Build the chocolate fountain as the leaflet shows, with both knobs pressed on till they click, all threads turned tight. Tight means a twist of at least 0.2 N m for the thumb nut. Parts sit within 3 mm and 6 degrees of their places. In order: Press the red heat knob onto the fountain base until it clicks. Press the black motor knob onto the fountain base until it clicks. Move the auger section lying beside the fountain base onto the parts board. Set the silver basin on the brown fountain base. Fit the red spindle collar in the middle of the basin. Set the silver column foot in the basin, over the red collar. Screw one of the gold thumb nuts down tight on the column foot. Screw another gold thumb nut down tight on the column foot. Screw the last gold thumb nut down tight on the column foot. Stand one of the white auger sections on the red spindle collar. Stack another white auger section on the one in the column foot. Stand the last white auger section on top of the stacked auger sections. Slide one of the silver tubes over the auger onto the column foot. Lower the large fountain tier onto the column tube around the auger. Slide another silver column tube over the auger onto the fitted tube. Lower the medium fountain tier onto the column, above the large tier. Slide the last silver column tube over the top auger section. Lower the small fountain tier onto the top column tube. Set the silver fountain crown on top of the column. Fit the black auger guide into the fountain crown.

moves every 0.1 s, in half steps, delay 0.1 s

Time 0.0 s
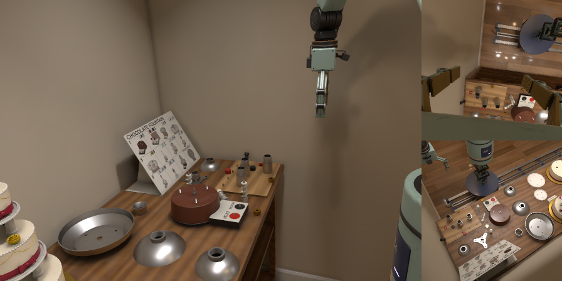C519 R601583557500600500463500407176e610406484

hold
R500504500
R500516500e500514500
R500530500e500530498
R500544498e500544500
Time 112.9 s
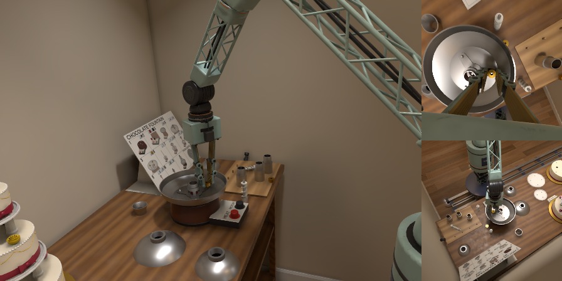C519 R484634528500600500587500550026e538459476

hold
R500500500500508500500
R500500500500538500500
R500500500500568500500
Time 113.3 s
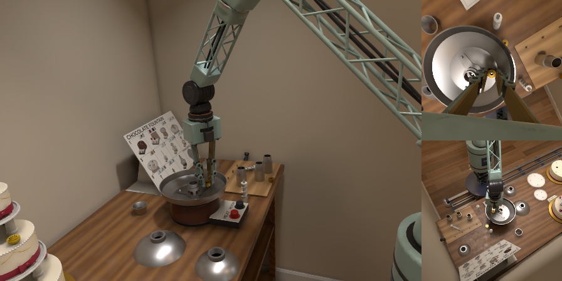C519 R484634528500600500589500545025e538459476

R498500500500580500500
R500500500500582500500
R500500500500582500500
R500500500500582500500
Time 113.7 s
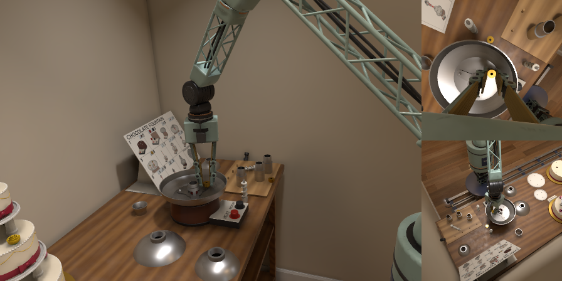C519 R484634528500600500599500489025e538459476

R500500500500582500500
R500500500500582500500
R500500500500582500500
R500500500500582500500
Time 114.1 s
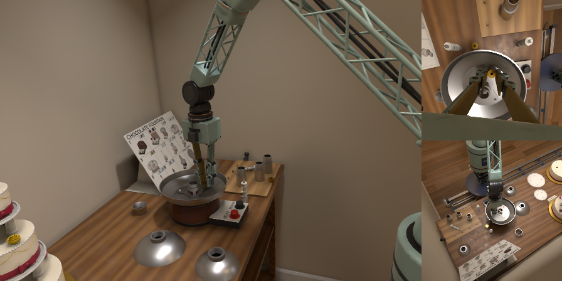C519 R484634528500600500570500429025e538459476

R500500500500584500500
R500500500500582500500
R500500500500582500500
R500500500500582500500
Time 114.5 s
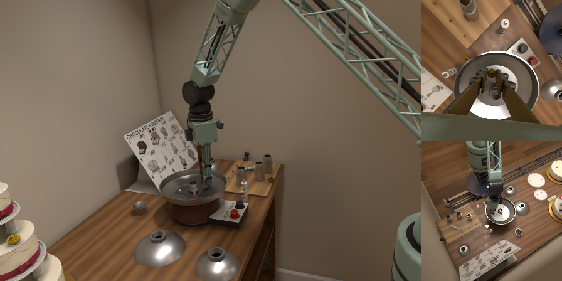C519 R484634528500600500517500401025e538459476

R500500500500582500500
R500500500500582500500
R500500500502582500500
R500500500502582500500
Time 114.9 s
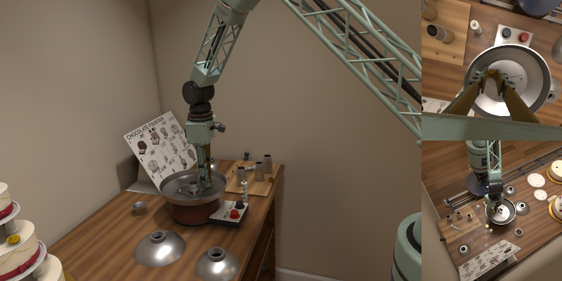C519 R484634528500600500458500409025e538459476

R500500500500582500500
R500500500500582500500
R500500500500582500500
R500500498500584500500
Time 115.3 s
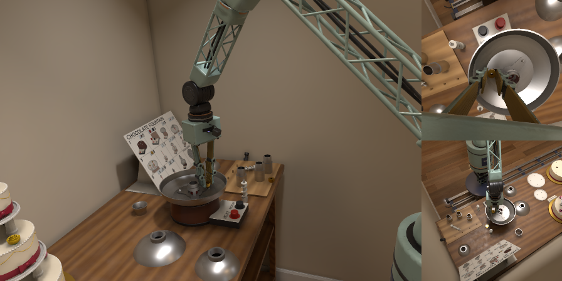C519 R484635528500600500418500443025e538459476

R500500498500584500500
R500500498500582500500
R500500500500582500500
R500500500500582500500
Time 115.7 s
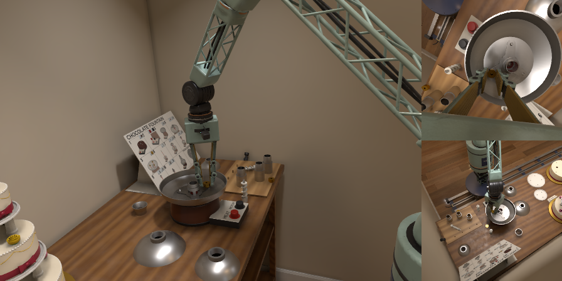C519 R484635528500600500400500500025e538459476

R500500500500582500500
R500500498500582502500
R500500498500582502500
R500500498500582500500
